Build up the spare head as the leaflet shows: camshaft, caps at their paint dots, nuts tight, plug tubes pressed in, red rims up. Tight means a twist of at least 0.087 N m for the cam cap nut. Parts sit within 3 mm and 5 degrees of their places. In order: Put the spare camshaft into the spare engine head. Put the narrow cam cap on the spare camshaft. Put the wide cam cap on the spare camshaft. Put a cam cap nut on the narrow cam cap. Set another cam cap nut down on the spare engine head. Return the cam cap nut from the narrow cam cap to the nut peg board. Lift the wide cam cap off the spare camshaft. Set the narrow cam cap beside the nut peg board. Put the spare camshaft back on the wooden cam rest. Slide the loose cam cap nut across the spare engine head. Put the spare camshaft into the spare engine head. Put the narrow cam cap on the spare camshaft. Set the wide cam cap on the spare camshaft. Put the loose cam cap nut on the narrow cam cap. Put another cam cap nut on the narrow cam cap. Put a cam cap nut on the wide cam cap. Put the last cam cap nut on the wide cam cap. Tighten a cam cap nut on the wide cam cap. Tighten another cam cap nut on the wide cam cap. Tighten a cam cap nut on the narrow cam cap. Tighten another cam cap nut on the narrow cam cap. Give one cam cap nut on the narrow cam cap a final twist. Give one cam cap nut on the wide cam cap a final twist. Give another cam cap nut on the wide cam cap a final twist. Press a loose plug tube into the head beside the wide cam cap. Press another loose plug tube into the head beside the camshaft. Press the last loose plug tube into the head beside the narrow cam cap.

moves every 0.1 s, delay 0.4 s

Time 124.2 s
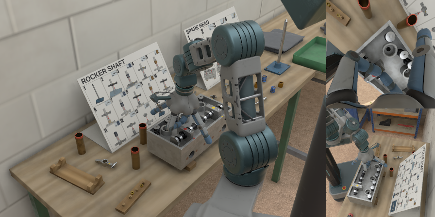C534 R511692504493600505560500580002t500489627i616500645m500510627r384500645e541586447

R500498500i496500502r503500502
R500495500
R500494500i496500502r502500501
R500494500i495500503r501500501
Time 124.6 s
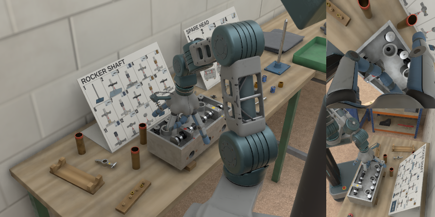C534 R511692504493600505560500580002t500489627i607500652m500510627r393500652e541586447

hold
hold
R499499499r497500498
R495494494500496500500r496500497
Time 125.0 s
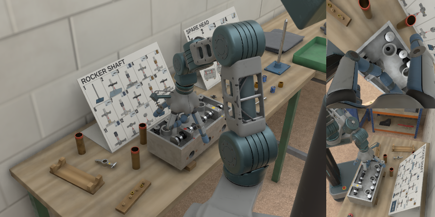C534 R511690504493600506560500580002t500489627i602500654m500510627r395500653e542586445

R489490487500492499500
R479493474501484498500
R471498463500477497500
R466502457500473497500
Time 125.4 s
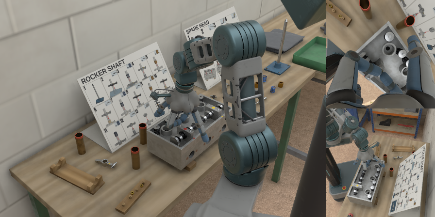C534 R511689503493600505559500581002t500489627i600500655m500510627r394500652e542585444

R465504456500472498500
R465505456499472498500
R466506456499472498500
R466509456499473498500
